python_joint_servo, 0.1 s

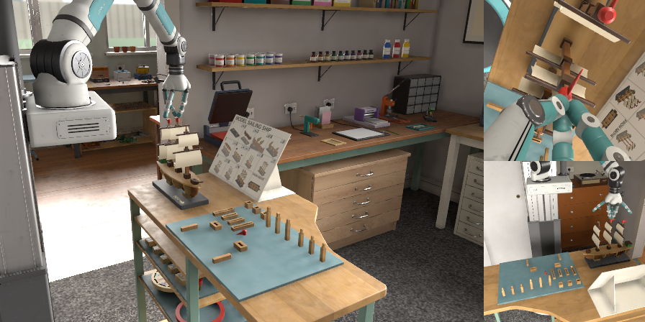R joints -43 39 92 0 49 64, 488 400 346, 0 0 -100, 93 -36 0, 0, tips 0 -7 147, 113 -36 129, 6 6 150, -6 6 151, -113 -37 129. Torso joints 938. Base. Camera -27 -1207 703, 42 85 -31, 90 -44 2
arm.servo_j([-0.749, 0.678, 1.611, 0.002, 0.848, 1.120])
arm.gripper.move(0.000)
arm.move_thumb(0.000, -0.007, 0.147)
arm.move_index(0.113, -0.036, 0.129)
arm.move_middle(0.006, 0.006, 0.150)
arm.move_ring(-0.006, 0.006, 0.151)
arm.move_little(-0.113, -0.037, 0.129)
torso.move(0.938)
base.move(0.000, 0.000, 0.000)

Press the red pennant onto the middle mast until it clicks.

arm.servo_j([-0.750, 0.687, 1.614, 0.002, 0.836, 1.121])
arm.move_thumb(0.000, 0.005, 0.139)
arm.move_index(0.109, -0.035, 0.132)
arm.move_middle(-0.006, -0.008, 0.142)
arm.move_ring(0.006, -0.007, 0.142)
arm.move_little(-0.108, -0.035, 0.133)
